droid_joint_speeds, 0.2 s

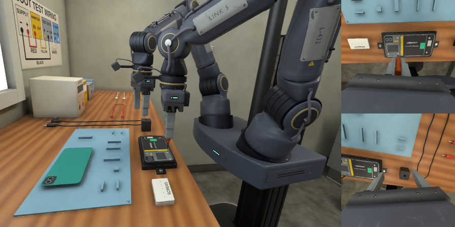R joints -25 30 1 100 -22 61 30, 432 -69 913, 1 -1 -100, 14 -99 1, 80. L joints -8 21 14 112 -28 58 -154, 390 129 899, 0 0 -100, -22 -98 0, 14. Torso joints 437. Camera 550 571 1085, -33 -90 -27, -94 32 7

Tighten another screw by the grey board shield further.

[0.00, 0.00, 0.00, 0.00, 0.00, 0.00, 0.00, 0.27, 0.04, 0.01, 0.04, -0.02, -0.01, 0.01, -0.26, 1.00, 0.000]
